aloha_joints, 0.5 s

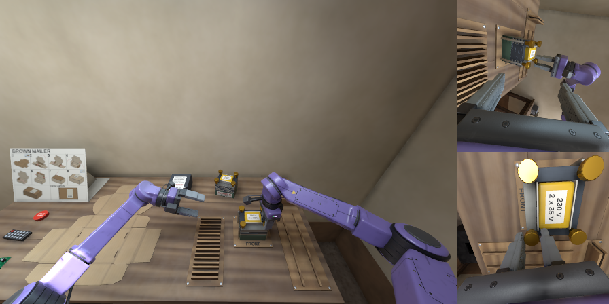R joints 64 55 110 107 39 113 -76, 479 -230 967, -1 0 -100, 100 -2 -1, 29. L joints 53 33 126 75 100 85 -13, 549 38 1039, -16 -92 -35, -6 -34 94, 94. Torso joints 829. Base. Camera 135 -18 1565, 82 -13 -55, -16 -99 0
[0.923, 0.577, 2.197, 1.310, 1.745, 1.477, -0.231, 1.00, 1.114, 0.951, 1.913, 1.869, 0.674, 1.977, -1.331, 0.31, 0.829, 0.000, 0.000, 0.000]

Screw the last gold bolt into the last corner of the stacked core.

[0.922, 0.577, 2.197, 1.316, 1.744, 1.473, -0.226, 1.00, 1.087, 0.973, 1.939, 1.905, 0.662, 1.980, -1.324, 0.29, 0.830, 0.000, 0.000, 0.003]
